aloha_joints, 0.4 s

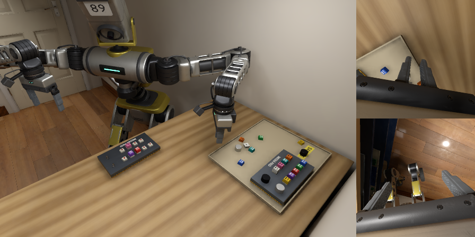R joints 101 52 -75 129 -68 104 -99, 306 -175 138, 0 0 -100, 0 -100 0, 110. L joints 81 123 -75 129 -82 93 -65, 194 469 60, -1 1 -100, -95 -30 0, 21. Torso joints 272. Base. Camera 775 509 563, -76 -26 -59, -32 95 0
[1.414, 2.144, -1.312, 2.258, -1.439, 1.623, -1.133, 0.19, 1.769, 0.912, -1.301, 2.256, -1.195, 1.814, -1.734, 1.00, 0.272, 0.000, 0.000, 0.000]

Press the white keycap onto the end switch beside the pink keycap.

[1.330, 2.114, -1.287, 2.136, -1.491, 1.707, -0.490, 0.21, 1.769, 0.912, -1.301, 2.256, -1.195, 1.814, -1.734, 1.00, 0.272, 0.000, 0.000, 0.000]
